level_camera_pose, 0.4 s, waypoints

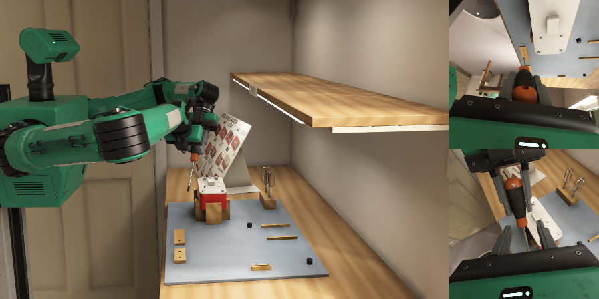R -104 331 1532, 20 64 74, 96 1 -26, 46. L -96 337 1587, -15 81 -57, 97 1 -25, 32. Base. Camera 577, 0 21 98, 100 1 0
R474583633520564574596501474046 L476584647485581443597501475032 B500500500

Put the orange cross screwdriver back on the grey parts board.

R474583633519564574596502474046 L476587647485581443597501475023
